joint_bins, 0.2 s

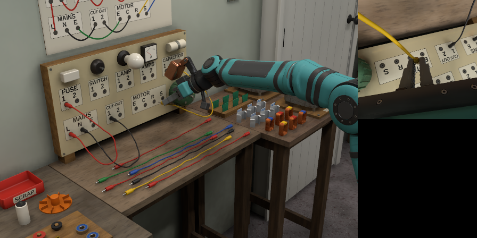R joints 36 19 83 49 40 -54, 873 -462 143, 82 0 -57, 9 99 14, 10. Base. Camera 294 852 723, 34 -84 -41, -93 -37 -3

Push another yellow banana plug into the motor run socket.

123 136 122 73 104 187 0 128 128 128
